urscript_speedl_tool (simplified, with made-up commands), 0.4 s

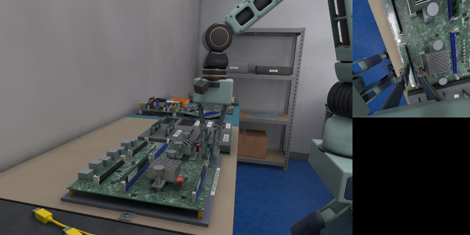R 97 220 665, 0 100 0, -97 0 24, 15. Base. Camera 252, 1 21 98, 100 -3 0

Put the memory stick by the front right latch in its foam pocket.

speedl(in_tool([0.000, 0.000, 0.000, 0.00, 0.00, 0.00]), a=5)
rq_move(255)
set_base([0.000, 0.000, 0.000])
